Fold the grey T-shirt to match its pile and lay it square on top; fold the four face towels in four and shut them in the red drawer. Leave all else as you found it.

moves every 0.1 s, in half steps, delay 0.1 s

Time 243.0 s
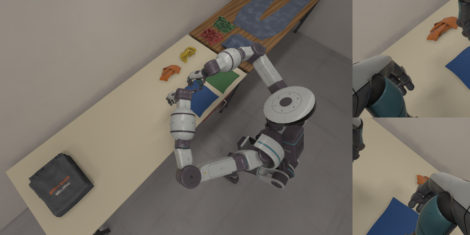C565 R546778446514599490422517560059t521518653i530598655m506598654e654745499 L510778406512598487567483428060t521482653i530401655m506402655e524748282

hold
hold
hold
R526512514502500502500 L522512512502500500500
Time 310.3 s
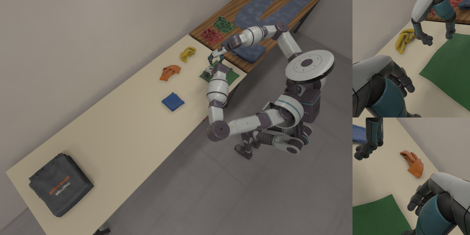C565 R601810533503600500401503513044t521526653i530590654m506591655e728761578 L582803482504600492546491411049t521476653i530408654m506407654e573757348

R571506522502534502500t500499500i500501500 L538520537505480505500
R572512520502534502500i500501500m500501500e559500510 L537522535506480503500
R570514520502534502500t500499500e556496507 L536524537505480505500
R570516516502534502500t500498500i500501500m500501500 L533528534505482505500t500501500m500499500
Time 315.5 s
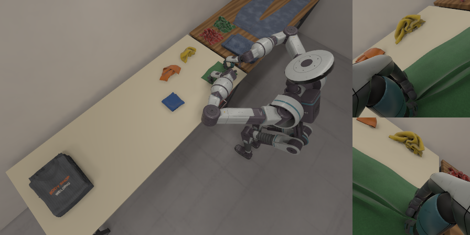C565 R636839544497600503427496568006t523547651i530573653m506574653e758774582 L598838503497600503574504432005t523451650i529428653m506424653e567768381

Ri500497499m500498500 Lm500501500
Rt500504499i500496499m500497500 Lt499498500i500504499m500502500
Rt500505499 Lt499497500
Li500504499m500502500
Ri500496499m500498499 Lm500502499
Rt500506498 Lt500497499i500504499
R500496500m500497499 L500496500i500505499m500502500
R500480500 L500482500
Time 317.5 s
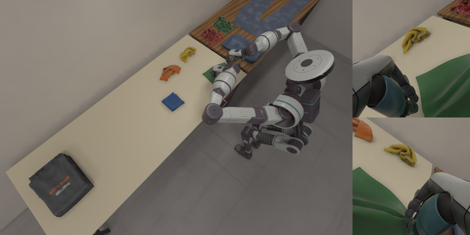C565 R636819544497600503427496568003t523548652i530572654m506571653e759764582 L599818503497600503574504432000t521450653i530434655m506434654e567759379

Lt500496499i500504499m500502500
hold
L502500502i500503499m500499500
R502506502 L505502507t501500500i500500499m500497501
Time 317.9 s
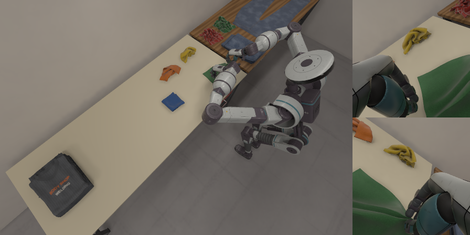C565 R636818544497600503427496568003t522548652i529572654m506571653e759764582 L599817503497600502574503432000t521449653i530435655m506435654e567759379

R503512505 L507506509t500502500i500498500m500497501
R505516505 L506512511t500507501i500493500m500493501
R505514505 L506514511t500504500i500497500m500497500
R503516505 L507514509t500505500i500495500m500495500
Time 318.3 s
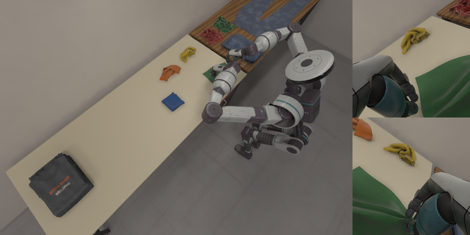C565 R637821544497600503427496568003t522548652i529572654m506571653e760765582 L600819504498600502574503432003t521453653i530430655m506430655e567760381

R503518505 L505514507t500502500i500499500m500499500
R503520505 L505518507t500505500i500496500m500496500
R503520505 L503520507t500502500i500498500m500498500
R503522505 L503522505t500505500i500495500m500495500
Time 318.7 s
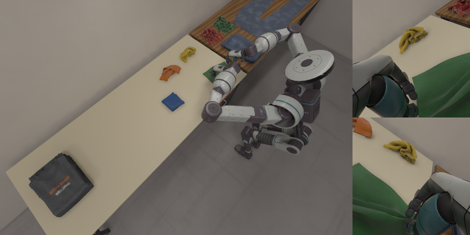C565 R638824545497600503427496568003t522548652i529572654m506571653e761767582 L601822506498600502574503432010t521457653i530427655m506427655e567761384

R505524507 L501522504t500502500i500498500m500498500
R505526507 L501526504t501505500i500496500m500496500e499510506
R505528507e506506499 L500530502t501507500i500493500m500494500e499508504
R505530507 L500532502i500493500m500493500
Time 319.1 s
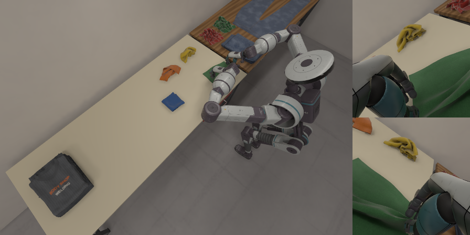C565 R638829547497600503427496568003t522548652i529572654m506571653e762770582 L601827507498600502574503432019t521462653i530423655m506423655e567764385

R503528507 L500532500t500504500
R505532505 L500534500
R503526505 L500528502
L500518500
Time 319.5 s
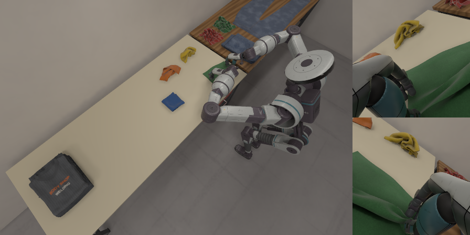C565 R639835548497600503427496568003t522548652i529572654m506571653e764772582 L601834507498600502574503432030t521467653i530417655m506417655e567767386

R500504500
hold
hold
R500508500 L500506500
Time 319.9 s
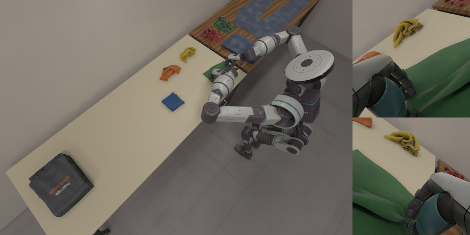C565 R639836548497600503427496568003t522548652i529571654m506571653e764773582 L601835507498600502574503432030t521467653i530417655m506417655e567768386

R500514500 L500514502
R500518500 L500518500
R500516500 L500516500
R500512500m500498500 L500510500
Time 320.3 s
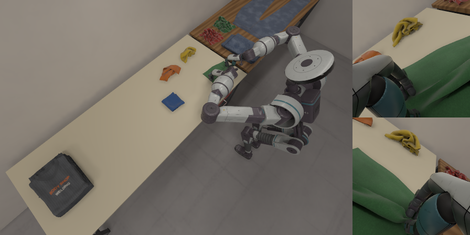C565 R639838548497600502427496568003t522548652i529571653m506571653e764774582 L601837507497600502574503432030t522467653i530417655m506416655e567769386

hold
Lt500501500
hold
L500506500t500503500i500499500m499499500
Rt500503499i500498499m500501499
Rt499496501i500503501m500505501 Lt500503501
Rt499491501i501506501m500507501
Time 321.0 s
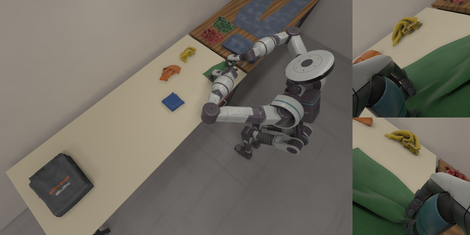C565 R639838548497600503427496568003t522548652i529571653m506571653e764774582 L601838507498600502574503432030t521467653i530416654m505416654e567770386

Rt499490501i501506501m500507501 Lt500503501
Rt499489502i500506501m500506501
Rt500490502i500505501m500505501 Lt500505501i499498500m500498500
Rt500489502i500506501m500506501 Lm501498500
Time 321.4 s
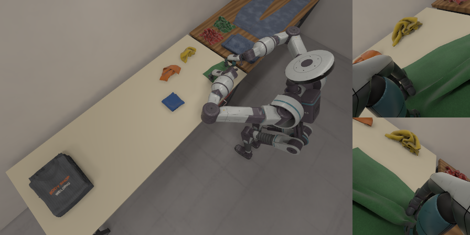C565 R639838548497600503427496568015t521542652i530577654m506577654e764774582 L601838507498600502574503432031t521467653i530416654m505416654e567770386

Rt500489501m500505501 Lt500506500i500497500m501498500
Rt500488501i500506500m500506501 Lt500506500
Rt500489502i500505500m500505501 Lt500506500m500499500
Rt500489502i500506500m500506501 Lt500506501m500499500
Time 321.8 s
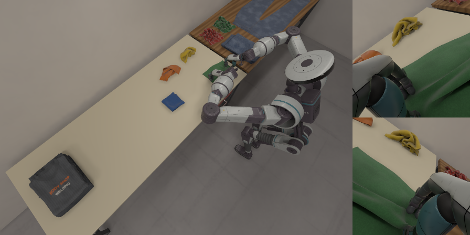C565 R639838548497600503427496568027t521534653i530582655m506582654e764774582 L601838507498600502574503432036t521470653i530413654m506414654e567770386

Rt500489501i500506500m500506501 Lt500506501i500498500m500497500
Rt501489501i500505500m500506501
Rt501490500i500504500m500505500 Lt500506500i500498500m499497500
Rt501490501i500504500m500505500
